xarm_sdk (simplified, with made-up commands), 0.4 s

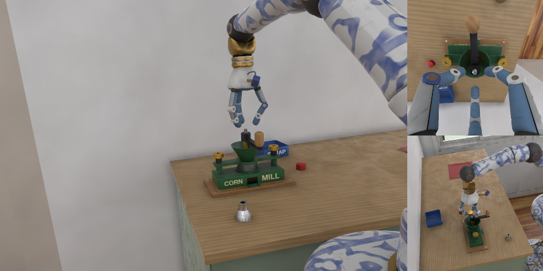R 621 91 194, 0 0 -100, 47 88 0, 42, tips 0 -29 146, 25 14 147, -25 15 146. Base. Camera -213 364 369, 96 -17 -23, -19 -98 -8
arm.set_servo_cartesian([621.2, 91.5, 194.1, 179.9, -0.1, 152.0])
arm.set_gripper_position(249)
arm.move_thumb(0.0, -28.9, 146.3)
arm.move_index(24.6, 14.1, 146.7)
arm.move_middle(-25.2, 14.6, 146.3)
base.move(0.0, 0.0, 0.0)

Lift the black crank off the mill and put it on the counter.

arm.set_servo_cartesian([622.7, 92.0, 157.0, 180.0, -0.1, 153.4])
arm.set_gripper_position(250)
arm.move_thumb(0.0, -28.5, 146.4)
arm.move_index(24.2, 13.7, 146.7)
arm.move_middle(-25.3, 14.5, 146.3)
base.move(-0.1, 0.0, 0.0)
